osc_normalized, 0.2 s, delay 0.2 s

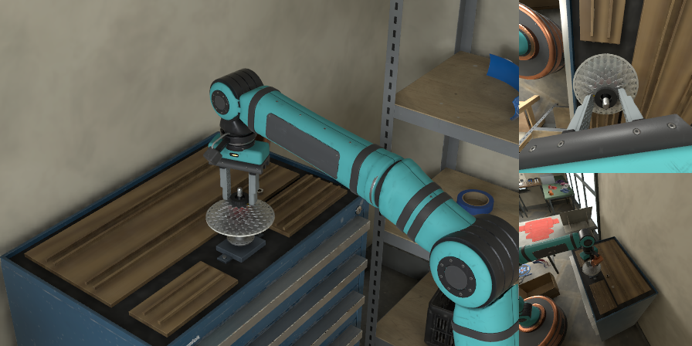R 644 -343 131, 0 0 -100, 99 -10 0, 46. Camera 216 1048 1073, 23 -82 -52, -96 -26 -1

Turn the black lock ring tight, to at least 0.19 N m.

[0.001, -0.002, -0.004, 0.000, 0.004, 0.641, 0.17]
